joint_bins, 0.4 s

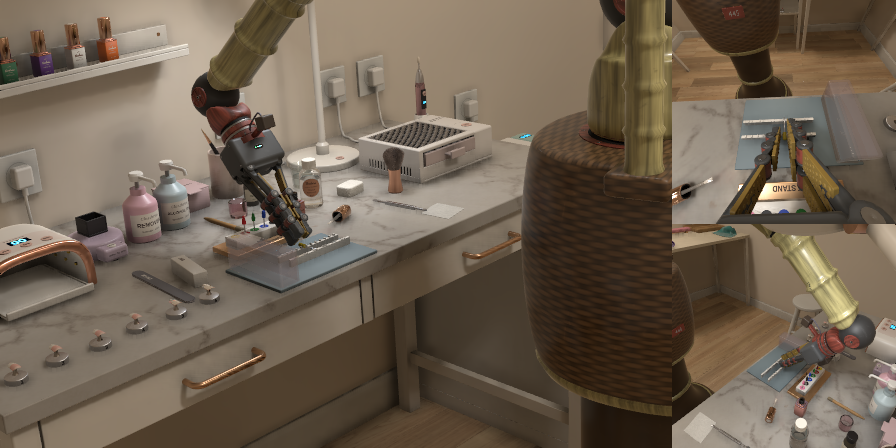R joints 0 68 13 55 9 86 9, 610 47 48, -66 16 -73, 23 97 0, 11. Torso joints 263. Camera -446 1439 676, 54 -77 -34, -83 -55 -7

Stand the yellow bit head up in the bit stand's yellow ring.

128 131 127 126 128 128 128 20 128
